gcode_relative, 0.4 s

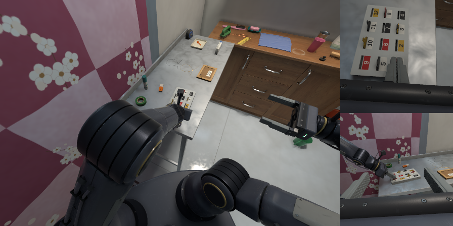R 210 -435 243, 79 60 -7, 60 -80 -1, 110. L 433 -224 44, 54 -45 -71, -64 -77 0, 0. Camera 40 -26 616, 56 -18 -81, -31 -95 0

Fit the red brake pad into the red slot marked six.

T2 G91 G1 X0.3 Y0.3 Z20.2 A0.0 B0.0 C0.0 S0.0
